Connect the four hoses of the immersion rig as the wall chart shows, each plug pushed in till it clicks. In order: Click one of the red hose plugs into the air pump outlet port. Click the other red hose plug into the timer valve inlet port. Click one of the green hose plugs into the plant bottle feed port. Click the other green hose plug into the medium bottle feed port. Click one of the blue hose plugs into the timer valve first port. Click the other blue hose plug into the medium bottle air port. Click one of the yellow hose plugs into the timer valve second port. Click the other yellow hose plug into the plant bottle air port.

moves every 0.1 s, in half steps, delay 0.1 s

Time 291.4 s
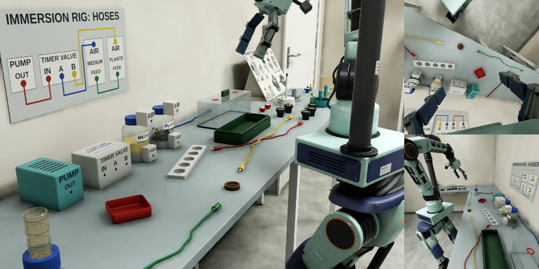C517 R529529516458590489521498402138e620476587

hold
B500501503
B502503512
B504506524
B505509537
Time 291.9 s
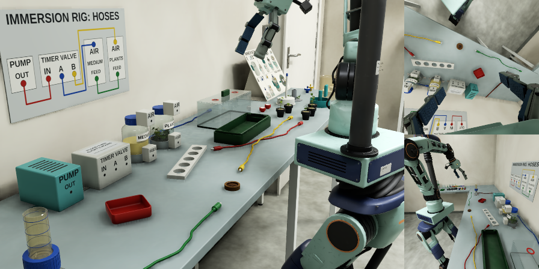C517 R529529514458590488524498403138e619476587

B506512548
B508514556
B509516564
B509517570
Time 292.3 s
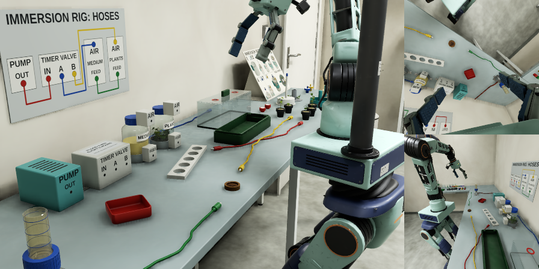C517 R526529501460590481538498408138e605476587

B509518574
B510519576
B510519576
B510518574
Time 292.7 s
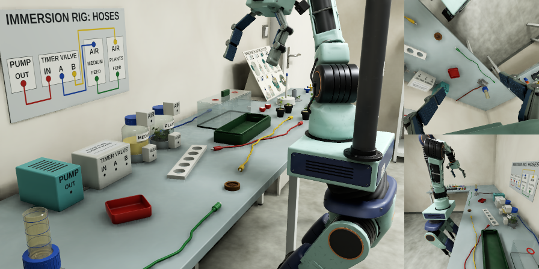C517 R526529481465590473558498419138e585476582

B509517571
B508516564
B508514556
B507512548
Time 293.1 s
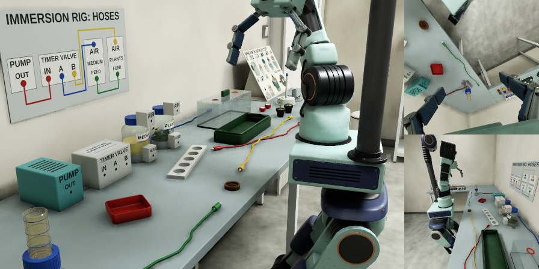C517 R531529462472590466574498432138e566476574

B505509538
B503506526
B502503514
hold
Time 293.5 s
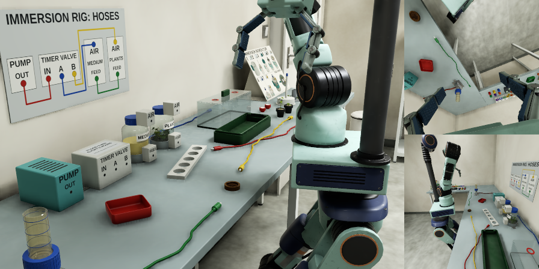C517 R534529454475590464580498440138e556476567

hold
hold
hold
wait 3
R498500502500502500500
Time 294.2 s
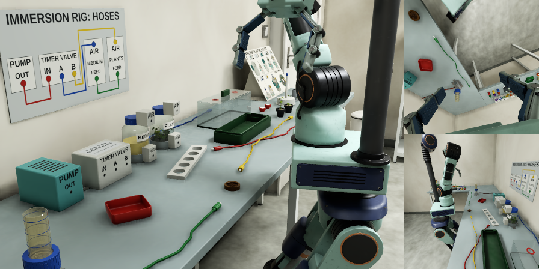C517 R534529454476590463580498441138e556476567

R495502505500506500500
R493502507502506498500e516496500
R493502507502508498500e520494499
R491502509500510500500e520494499
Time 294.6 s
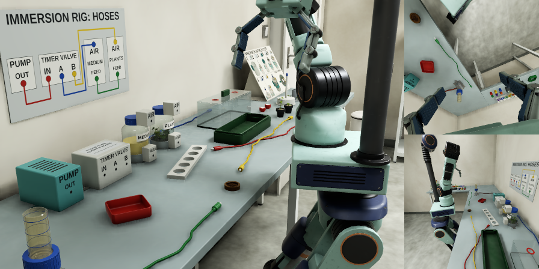C517 R533529455475590465578497438138e558475567

R489504511500512498500e522494499
R488504514502514498500e526492499
R486504516502516498500e530492496
R486506516502516498500e533492494
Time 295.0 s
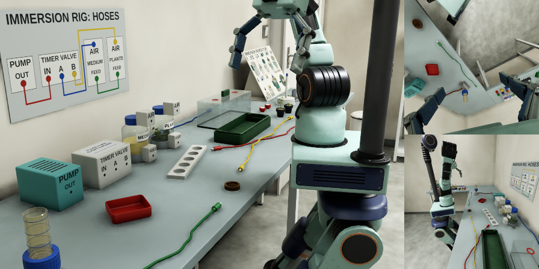C517 R530530457473591468572497430138e562474567

R484508518501518496500e535490491
R482508520501520496500e537490489
R481508523501522496500e539488487
R481510523503524496500e538488483
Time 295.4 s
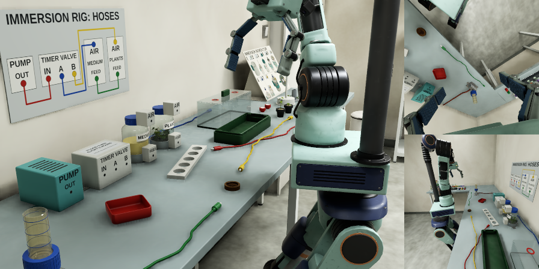C517 R527532462471592473561495421138e570472566

R479510523503526496500e540488481
R479512525501528494500e542488479
R479514527501530494500e541488477
R478516529501530494500e539488473
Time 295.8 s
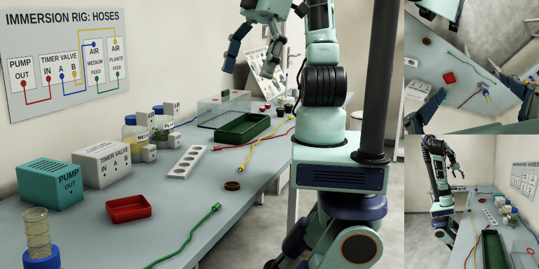C517 R522534467471594480543494410138e579469562

R476516529501530494500e538488469
R476516531501532492500e534488465
R478520533501534492500e531488462
R476522535501536492500e529488458
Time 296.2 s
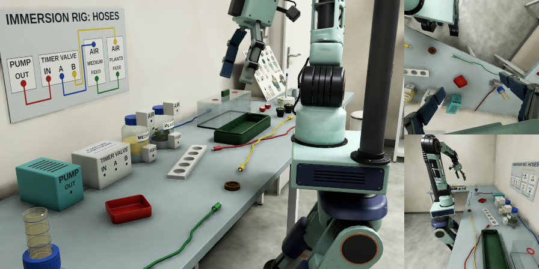C517 R517538474472595488520493402138e587467555

R477522537501536490500e525488457
R477522539501536490500e520490453
R477524539499538490500e516490454
R475526542499540490500e510490452
